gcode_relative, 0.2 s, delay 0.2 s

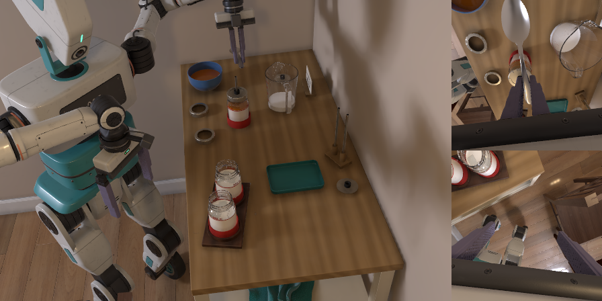R 370 -99 263, 0 0 -100, 20 -98 0, 128. L 171 570 229, 22 -19 -96, 67 74 1, 13. Base. Camera 1151 -548 1163, -52 53 -67, 76 64 -8

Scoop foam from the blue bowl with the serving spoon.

T2 G91 G1 X-7.2 Y-1.4 Z2.3 A-0.1 B0.2 C-1.8 S0.0
